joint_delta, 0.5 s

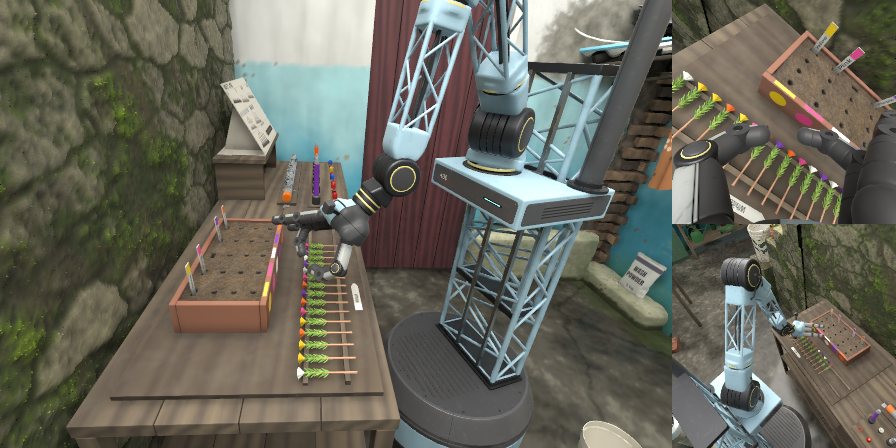R joints -27 33 -7 137 28 -33 61, 653 135 138, 69 -6 -73, 25 -92 31, 32, tips 0 -29 158, 30 123 159, 0 26 160, -30 124 158. Torso joints 549. Camera 812 753 553, -31 -84 -44, -94 33 4

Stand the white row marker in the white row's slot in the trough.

R534417534540388825351501t500500500i500502498m500500500r500500500
